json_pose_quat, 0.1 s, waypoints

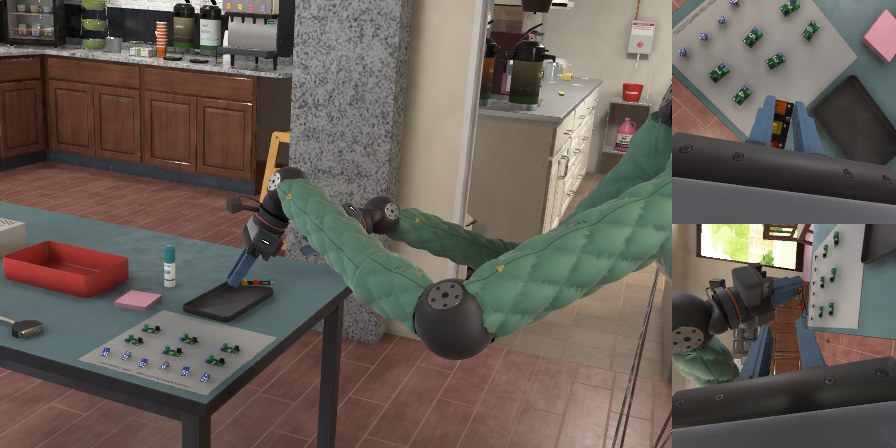R 845 -30 176, 62 77 -16, 19 -34 -92, 28. L 963 93 127, 46 19 -87, 40 -92 1, 21. Camera 514 1445 667, 18 -94 -28, -98 -20 6
{"right": {"position": [0.845, -0.030, 0.176], "rotation": [0.560, -0.752, 0.116, -0.327], "gripper": 0.028}, "left": {"position": [0.963, 0.093, 0.127], "rotation": [0.046, -0.946, -0.199, -0.250], "gripper": 0.021}}

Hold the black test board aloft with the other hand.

{"right": {"position": [0.861, -0.013, 0.152], "rotation": [0.592, -0.724, 0.159, -0.315]}, "left": {"position": [0.963, 0.095, 0.130], "rotation": [0.058, -0.929, -0.270, -0.245], "gripper": 0.000}}
